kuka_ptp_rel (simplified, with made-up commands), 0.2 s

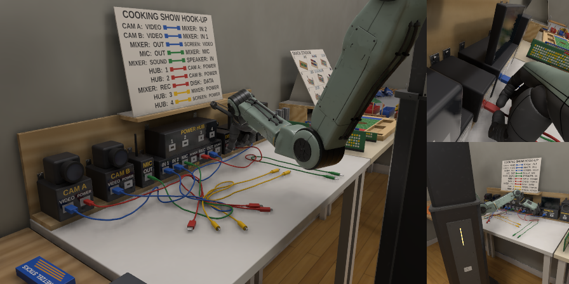R joints 81 20 86 -27 -71 69, 108 -665 40, 17 -31 -94, -80 -60 5, 0, tips 21 44 128, 24 70 130, 8 54 76, -14 52 67. Torso joints 655. Base. Camera 623 501 426, -33 -90 -27, -94 35 -1

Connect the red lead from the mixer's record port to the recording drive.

PTP_REL {A1 -0.02, A2 0.02, A3 -0.05, A4 -0.02, A5 0.01, A6 0.02}
SET_thumb({thumb_x -0.9, thumb_y -4.2, thumb_z 3.1})
SET_index({index_x -1.0, index_y 4.0, index_z 4.8})
